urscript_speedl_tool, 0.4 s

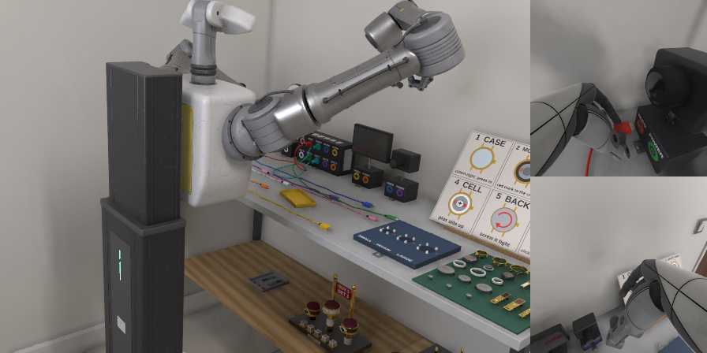R 433 259 1650, 6 81 58, 99 0 -10, 22, tips 15 24 122, 17 77 124, 7 47 80, -11 44 71. L -43 626 2362, 45 82 37, 63 0 -77, 6, tips 17 -36 122, 19 -66 123, 7 -49 66, -11 -47 58. Base. Camera 655, 2 32 95, 100 -6 0

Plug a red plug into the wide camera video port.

speedl(in_tool([0.000, 0.000, 0.000, 0.00, 0.00, 0.00]), a=5) # right
rq_move(200) # right
set_thumb([0.000, 0.000, 0.000]) # right
set_index([0.000, 0.000, 0.000]) # right
set_middle([0.000, 0.000, 0.000]) # right
set_ring([0.000, 0.000, 0.000]) # right
speedl(in_tool([0.003, 0.004, 0.000, 0.00, 0.00, 0.00]), a=5) # left
rq_move(255) # left
set_thumb([0.000, 0.000, 0.000]) # left
set_index([0.000, 0.000, 0.000]) # left
set_middle([0.000, 0.002, 0.005]) # left
set_ring([0.000, 0.001, 0.003]) # left
set_base([0.000, 0.000, 0.000])
